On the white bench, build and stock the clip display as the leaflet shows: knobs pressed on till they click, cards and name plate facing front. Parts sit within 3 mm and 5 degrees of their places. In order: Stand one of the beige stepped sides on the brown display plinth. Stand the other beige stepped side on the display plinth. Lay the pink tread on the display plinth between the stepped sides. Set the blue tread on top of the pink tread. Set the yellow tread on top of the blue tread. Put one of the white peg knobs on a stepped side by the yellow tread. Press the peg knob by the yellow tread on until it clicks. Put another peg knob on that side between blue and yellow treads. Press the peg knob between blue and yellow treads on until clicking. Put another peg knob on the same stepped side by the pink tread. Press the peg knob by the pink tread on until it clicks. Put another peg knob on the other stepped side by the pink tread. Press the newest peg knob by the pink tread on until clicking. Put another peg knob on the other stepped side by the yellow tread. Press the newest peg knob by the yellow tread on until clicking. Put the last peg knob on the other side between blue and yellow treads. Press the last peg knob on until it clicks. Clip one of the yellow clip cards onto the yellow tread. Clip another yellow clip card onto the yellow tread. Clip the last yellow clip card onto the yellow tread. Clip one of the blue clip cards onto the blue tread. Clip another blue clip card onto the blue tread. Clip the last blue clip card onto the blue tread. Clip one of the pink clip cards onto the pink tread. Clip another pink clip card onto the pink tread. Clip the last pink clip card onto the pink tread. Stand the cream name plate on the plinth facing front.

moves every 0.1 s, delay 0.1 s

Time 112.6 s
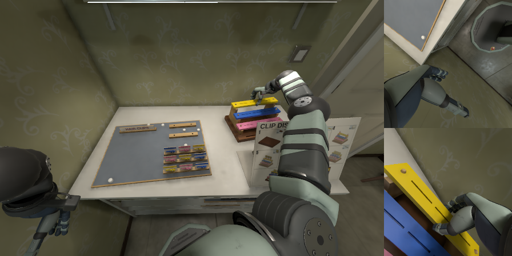C548 R594613409496600499476500597040t515512605i518564606m503563606r489576602e582559318 L421594250490555417527421445080t513510603i518411604m503410605r489410602e416510223 E474547

R499499498
hold
Rt500508500i500497500m500495499
Rt500503500i500499500m500498500
Rt500499500i500501500m500501500
Rr500501500
Rt500499500i500501500m500501500r500502500
Ri500501500m500501500
Rt500497500i500503500m500503500r500504500
Rt499494499i500508499m500508499r500506500
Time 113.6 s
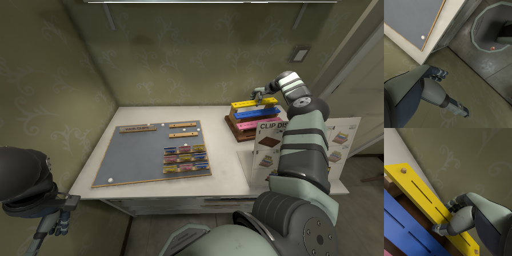C547 R594613409496600499476500597044t515509605i518566606m503565606r489578602e582559318 L421594250490555417527421445080t513510603i518411604m503410605r489410602e416510223 E474547

R500498497t498491499i500510499m500510499r500509500
R499490497t498493499
R499483498t499497500r500503500
R498481498t499501500i500501500r500499500
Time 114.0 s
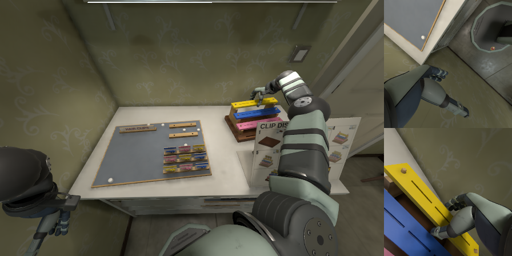C548 R594611409496600499476500597061t513501604i518575605m503575605r489587602e582557318 L421594250490555417527421445080t513510603i518411604m503410605r489410602e416510223 E474547

R497484498r500498500
R498490498r500497500
Rr500497500
Rr500497500
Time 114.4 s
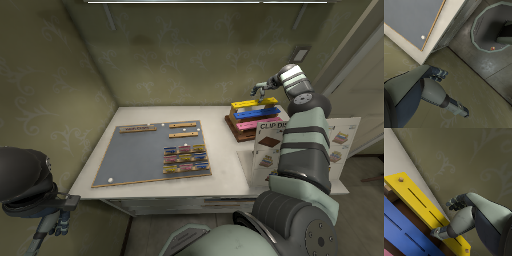C547 R594605409496600499476500597061t513503605i518576605m503576605r489584602e581556318 L421594250490555417527421445080t513510603i518411604m503410605r489410602e416510223 E474547

Rr500497500
hold
Rt500499500i500502500m501501500r500497500
Rt500495500i501506500m501504500r500485498
Rt500490499i501508500m501509500r501462485
Rt500488499i502508500m502512500r502456464
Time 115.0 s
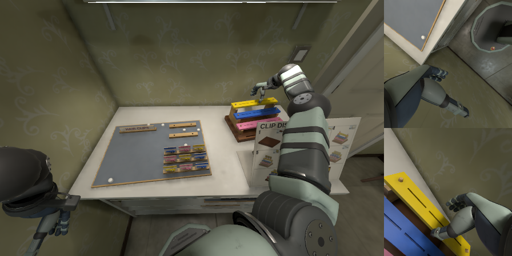C547 R594606409496600499476500597066t513500605i518580606m504578605r489572601e581556318 L421594250490555417527421445080t513510603i518411604m503410605r489410602e416510223 E474547

Ri501507499m502510500r502469460
Ri501505499
Rr501498488
Rm500501500r500499494
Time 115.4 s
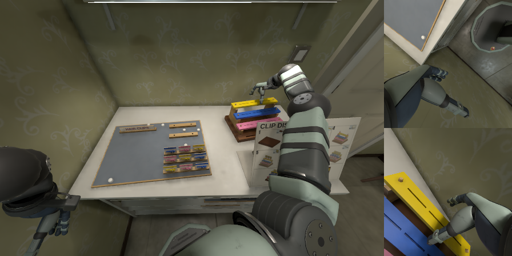C548 R594606409496600499476500597081t513490603i520588605m506589606r492534561e581556318 L421594250490555417527421445080t513510603i518411604m503410605r489410602e416510223 E474547

R497499498t500506502i500498501m500499500r500500496
R486499496501499500500t500509501i500494501m500495500
R472498494501498500500t500512501i500491501m500492500
R460497492500497500500t500512500i500490500m500490500
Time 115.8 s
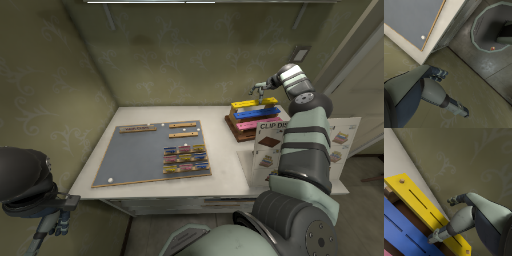C548 R590606409496600500475499597077t513496605i520585605m506586606r492533556e583552316 L421594250490555417527421445080t513510603i518411604m503410605r489410602e416510223 E474547

R451498491500496500500t500510500i500490500m500489500
R447498491500496499500t500510500i500490500m500489500
R447498492500496499500t500511500i500489500m500489500
R447499492500496500500t500506500i500489500m500489500e492496503
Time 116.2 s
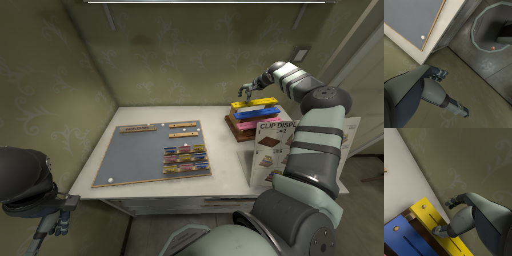C547 R568605406497600500469499595051t513509605i520572606m506573606r492533556e583547314 L421594250490555417527421445080t513510603i518411604m503410605r489410602e416510223 E474547

R448500491500496500500t500504500i500494500m500489500e490498505
R448501491500496500500t500503500i500495500m500495500
R448501492500496500500t500503500i500497500m500496500
R448504492500496500500t500500499i500499500m500499500
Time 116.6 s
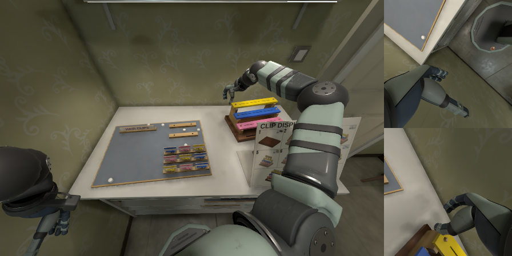C547 R545605403497600499463499593036t513515605i520563606m506563606r492533556e578545316 L421594250490555417527421445080t513510603i518411604m503410605r489410602e416510223 E474547

R448505492500496500500t500506499i500496499m500495499r500500499
R448507492500496500500t500501500i500499500m500499500
R448508491501496500500t500505499i500497499m500497499
R449510491501496500500t500499500i500501500m500502500
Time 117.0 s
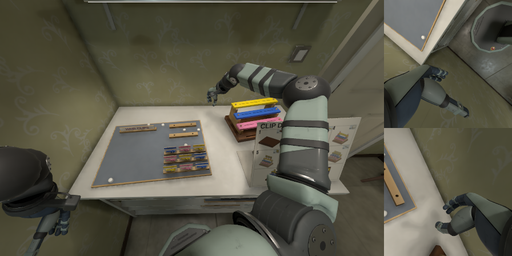C547 R522609400498600499458500591029t513518604i520560605m506560605r492533555e567544320 L421594250490555417527421445080t513510603i518411604m503410605r489410602e416510223 E474547

R449511492500496500500
R450513492500496500500
R450514492501496500500e466511510
R450516492501496499500
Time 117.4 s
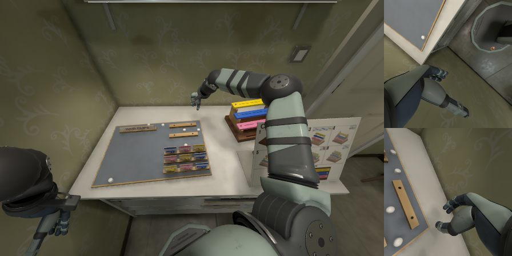C547 R500614397498600499452500588031t513518604i520561605m506561605r492533555e553546324 L422594250490555417527421445080t513510603i518411604m503410605r489410602e416510223 E474547

R451517492500496500500
R451517492500496500500
R451517492501496500500
R452518492501496500500
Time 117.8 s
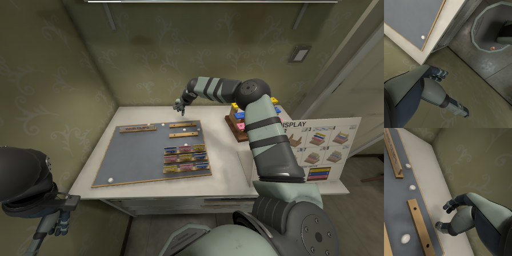C548 R478622394499600499447500585031t513517604i520561605m506561605r492533555e536552326 L422594250490555417527421445080t513510603i518411604m503410605r489410602e417510223 E474547

R453518492500496500500
R456518492500497500500
R463517494501497500500
R478518496
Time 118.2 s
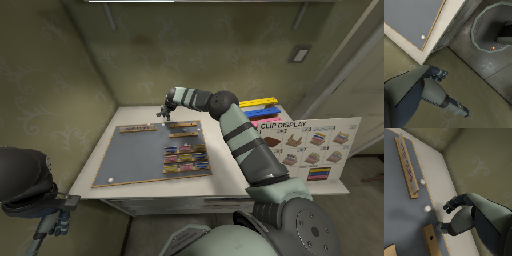C548 R458631391500600499443500582031t513517604i520561605m506561605r492533555e518562323 L422594250490555417527421445080t513510603i518411604m503410605r489410602e417510223 E474547

R494517497
R502510499
hold
R502499499
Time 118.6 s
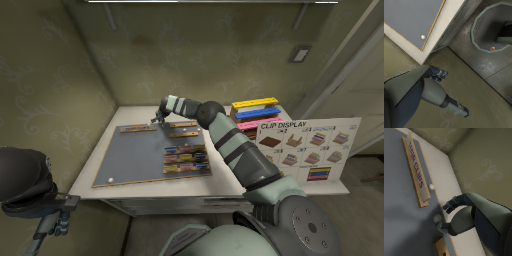C548 R454636391500600500442500581031t513517604i520561605m506561605r492533555e516566323 L422594250490555417527421445080t513510603i518411604m503410605r489410602e417510223 E474547

hold
hold
hold
hold
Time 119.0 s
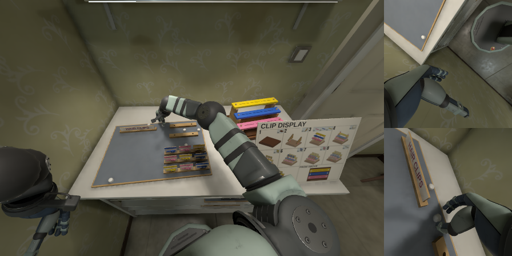C547 R454636391500600500442500581031t513517604i520561605m506561605r492533555e516566323 L422594250490555417527421445080t513510603i518411604m503410605r489410602e417510223 E474547

hold
hold
R503499500
hold
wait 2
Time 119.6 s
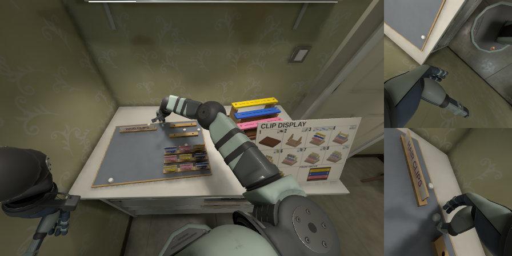C547 R455636391500600500442500581031t513517604i520561605m506561605r492533555e516566323 L422594250490555417527421445080t513510603i518411604m503410605r489410602e417510223 E474547

R500507500
R500514501500499501500
R500515500
R501512500
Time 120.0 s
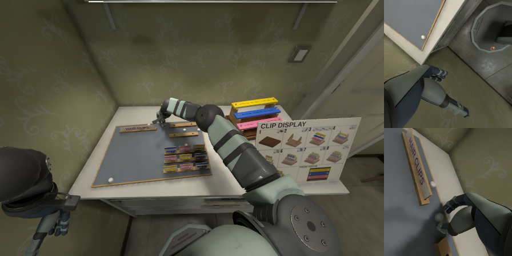C547 R454641392499600500441500581031t513517604i520561605m506561605r492533555e515570323 L422594250490555417527421445080t513510603i518411604m503410605r489410602e417510223 E474547

R501506499
R501501498
hold
hold
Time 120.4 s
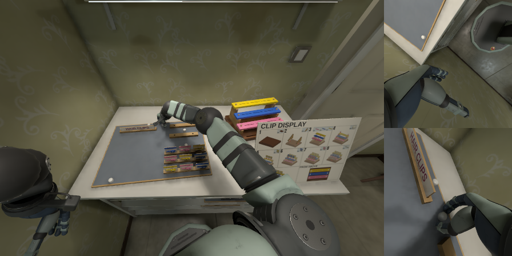C547 R454643392499600500441499581031t513517604i520561605m506561605r492533555e515571323 L422594250490555417527421445080t513510603i518411604m503410605r489410602e417510223 E474547

hold
Rt500501500i500499500m500499500
Rt500504500i500496500m500495500
hold
Rt500504500i500496500m500495500
Rt500503500i500496500m500495500
Rt500503500i500496500m500495500
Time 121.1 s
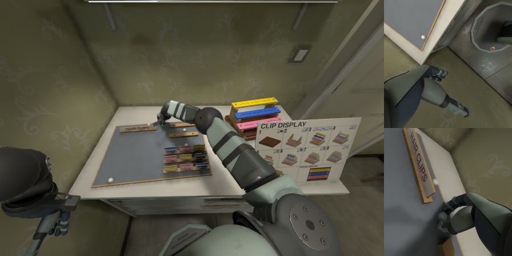C547 R454643392499600500441499581022t513522604i520557605m506556605r492533555e515571323 L422594250490555417527421445080t513510603i518411604m503410605r489410602e417510223 E474547

Rt500503500i500496500m500495500
Rt500503500i500496500m500495500
Rt500503500i500496500m500495500
Rt500499500i500496500m499500500
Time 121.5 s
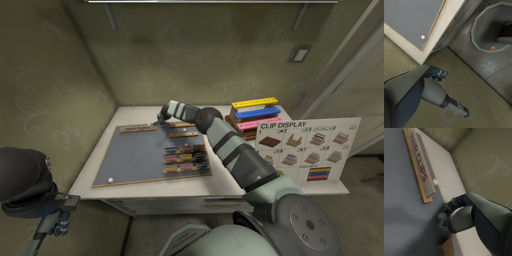C547 R454643392499600500441499581015t513524604i520552605m506551606r492533555e515571323 L422594250490555417527421445080t513510603i518411604m503410605r489410602e417510223 E474547

Ri500496500m500501499
Rt500501500i500501500m500498499
Rt500507499i500499500m500495499
Rt500509498i500499499r500500498
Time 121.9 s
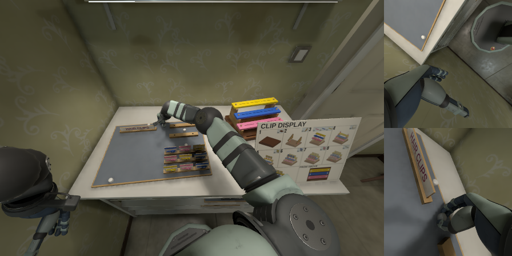C547 R454643392499600500441499581015t513522605i520550605m505550605r492533555e515571323 L422594250490555417527421445080t513510603i518411604m503410605r489410602e417510223 E474547

Rt500506499m500497499
Rr500500497
Rm500496499
Rt500506498m500496498r500500498
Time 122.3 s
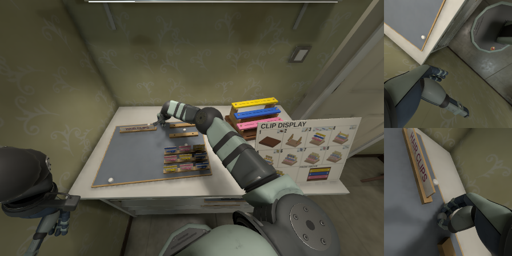C547 R454643392499600500441499581013t513524605i520550605m506550606r492533552e515571323 L422594250490555417527421445080t513510603i518411604m503410605r489410602e417510223 E474547

Rr500501498
hold
R501498499t500506499i499498500
R501489499
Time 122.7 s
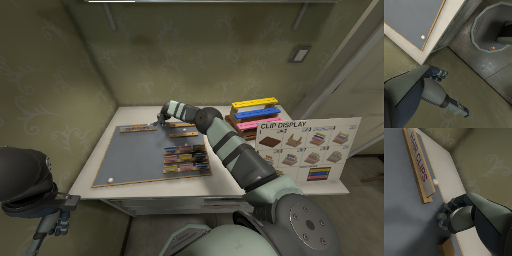C547 R454643392499600500441500581013t513524604i520550605m506549605r492534550e515571323 L422594250490555417527421445080t513510603i518411604m503410605r489410602e417510223 E474547

R504479499r500501499
R519475500500499500500
R535477502500497500500
R546479503500495500500e546479511
